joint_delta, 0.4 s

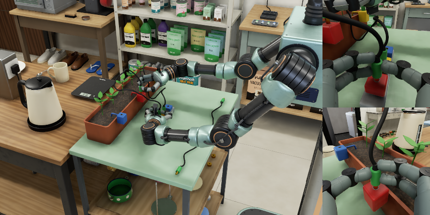R joints 37 -1 47 81 -52 -3, 739 -44 965, 59 78 -18, 80 -60 5, 7, tips 0 -14 129, 12 9 131, -12 11 132. L joints 29 -1 48 82 -72 -14, 616 7 899, 26 -95 -18, -97 -26 -6, 7, tips 0 14 129, 12 -9 131, -12 -11 131. Torso joints 761. Base. Camera 32 1254 1827, 35 -76 -55, -91 -41 -2

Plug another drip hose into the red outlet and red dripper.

R506501479512502481493t500519487i500484490m500482489 L507500477504502485493t500482488i500515490m500517490 B500500500
